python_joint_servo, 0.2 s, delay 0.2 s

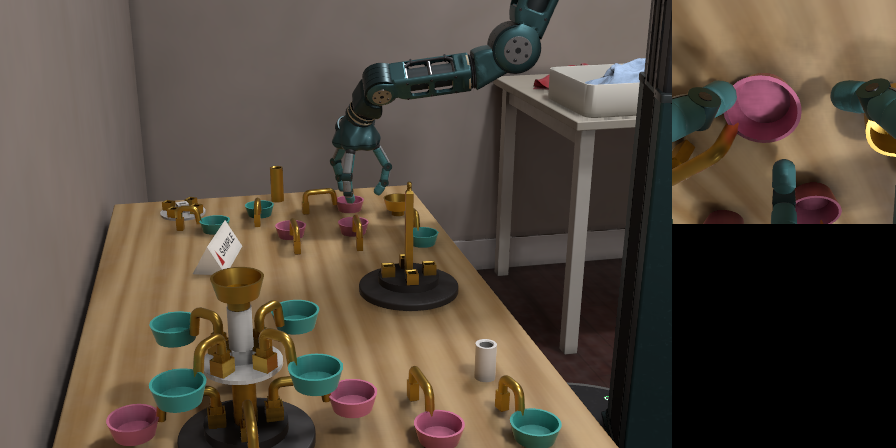R joints -8 14 69 -34 -59 -120, 500 8 45, 0 0 -100, -76 64 0, 71, tips 0 -44 152, 38 22 152, -38 22 152. Torso joints 812. Base. Camera 266 1739 598, 15 -93 -34, -99 -15 -2
arm.servo_j([-0.146, 0.239, 1.209, -0.601, -1.029, -2.090])
arm.gripper.move(0.071)
arm.move_thumb(0.000, -0.044, 0.152)
arm.move_index(0.038, 0.022, 0.152)
arm.move_middle(-0.038, 0.022, 0.152)
torso.move(0.812)
base.move(0.000, 0.000, 0.000)

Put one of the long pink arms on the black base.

arm.servo_j([-0.146, 0.252, 1.142, -0.621, -0.984, -2.052])
arm.gripper.move(0.072)
arm.move_index(0.038, 0.022, 0.153)
arm.move_middle(-0.038, 0.022, 0.153)
